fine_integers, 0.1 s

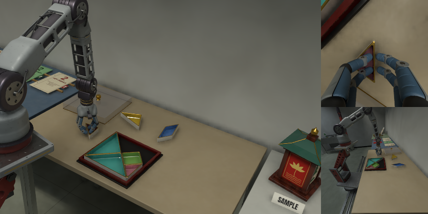R 618 141 26, 0 0 -100, -87 49 0, 7, tips 18 -12 147, 18 11 146, -18 13 146, -18 -12 146. Base. Camera -315 -974 1027, 70 51 -51, 63 -77 9
61841,14063,2645,-15817,27105,-39,696,1845,-1151,14651,1842,1144,14627,-1842,1282,14621,-1842,-1188,14644,0,0,0

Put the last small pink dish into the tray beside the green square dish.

61837,14062,2612,-15823,27109,-36,0,1845,-651,14651,1842,745,14627,-1842,882,14621,-1842,-688,14644,1,-4,-2
